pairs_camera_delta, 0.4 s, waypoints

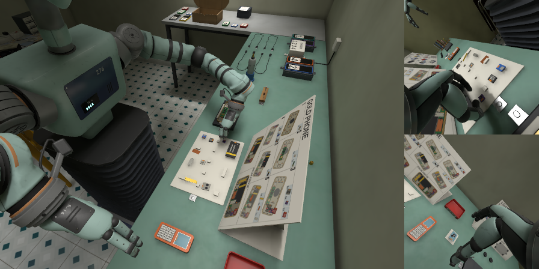R -156 173 336, 2 67 74, 93 27 -27, 81, tips 13 -10 103, 18 89 104, 3 90 105. L 96 0 799, 2 67 74, 46 -67 58, 13, tips 14 -21 91, 14 -57 91, 5 -36 62. Base. Camera 629, -2 -67 -74

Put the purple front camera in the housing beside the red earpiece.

R: position x=+0 y=-1 z=+0 | L: position x=-3 y=+8 z=-5 rotation rx=-0.3 ry=-0.1 rz=-0.1 grip=+1 thumb thumb_x=+0 thumb_y=+1 thumb_z=+0 index index_x=+0 index_y=+0 index_z=+0 middle middle_x=+0 middle_y=+0 middle_z=+1 | base forward=+0 left=+0 turn_left=+0.0
